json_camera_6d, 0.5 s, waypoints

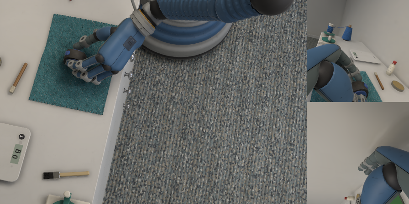R -330 -615 1550, -14 89 -43, -94 1 35, 154, tips 26 -17 196, 37 167 199, 7 168 200, -22 168 194. L -242 -148 1567, -84 12 53, 17 -87 46, 43, tips 27 -40 198, 37 -109 200, 7 -108 199, -22 -109 194. Camera 1509, 7 -32 -94
{"right": {"position": [-0.330, -0.615, 1.550], "rotation": [-0.315, -0.449, -0.836, -0.938, 0.013, 0.346], "gripper": 0.154, "thumb": [0.026, -0.017, 0.196], "index": [0.037, 0.167, 0.199], "middle": [0.007, 0.168, 0.200], "ring": [-0.022, 0.168, 0.194]}, "left": {"position": [-0.242, -0.148, 1.567], "rotation": [-0.518, -0.473, -0.712, 0.166, -0.873, 0.459], "gripper": 0.043, "thumb": [0.027, -0.040, 0.198], "index": [0.037, -0.109, 0.200], "middle": [0.007, -0.108, 0.199], "ring": [-0.022, -0.109, 0.194]}}

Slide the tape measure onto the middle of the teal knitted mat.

{"right": {"position": [-0.330, -0.615, 1.550], "rotation": [-0.314, -0.450, -0.836, -0.938, 0.014, 0.346], "gripper": 0.154, "thumb": [0.026, -0.017, 0.196], "index": [0.037, 0.167, 0.199], "middle": [0.007, 0.168, 0.200], "ring": [-0.022, 0.168, 0.194]}, "left": {"position": [-0.226, -0.150, 1.556], "rotation": [-0.518, -0.473, -0.712, 0.167, -0.873, 0.459], "gripper": 0.081, "thumb": [0.027, -0.021, 0.198], "index": [0.037, -0.128, 0.199], "middle": [0.007, -0.129, 0.199], "ring": [-0.022, -0.130, 0.194]}}
